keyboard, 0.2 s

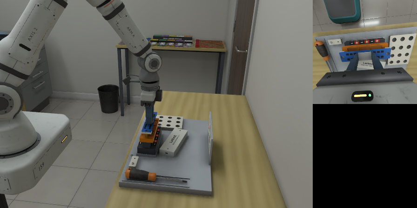R -23 499 943, 0 100 0, 15 0 99, 39. Base. Camera 1440, 0 42 91, 100 0 0

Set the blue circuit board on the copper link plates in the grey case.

> f3 w1 x5
